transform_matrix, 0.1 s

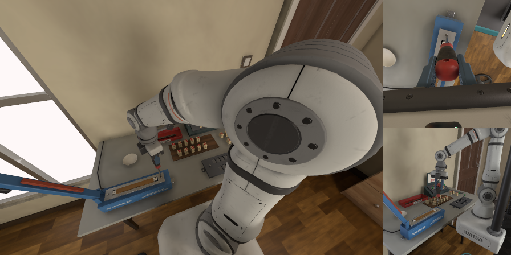R 354 167 256, 1 1 -100, -94 -34 -1, 31. Base. Camera 2 123 724, 70 -24 -67, -33 -94 0
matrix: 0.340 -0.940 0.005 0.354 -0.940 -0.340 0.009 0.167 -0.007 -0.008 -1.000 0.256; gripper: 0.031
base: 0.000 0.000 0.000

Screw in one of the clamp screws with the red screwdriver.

matrix: -0.168 -0.986 0.009 0.354 -0.986 0.168 0.005 0.168 -0.007 -0.008 -1.000 0.254; gripper: 0.000
